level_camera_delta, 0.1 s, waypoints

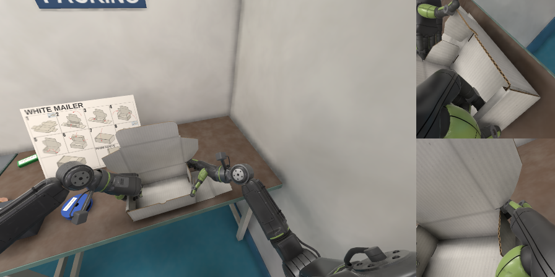R -88 517 376, -84 44 -31, -28 13 95, 96, tips 17 -37 106, 21 130 107, 4 131 108, -13 131 105, -31 126 83. L -269 540 312, -15 97 21, -96 -10 -26, 2, tips 17 -29 124, 18 -47 120, 6 -46 60, -10 -43 56, -22 -42 51. Base. Head -18 40. Camera 1428, 0 64 77, 100 0 0

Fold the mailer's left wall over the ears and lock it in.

R486506496504499501500t484504502i501498502m500500500r500500499l500500500 L484504497500499498498t504460480i504519487m501501503r500500500l500500500 B500500499 E502500
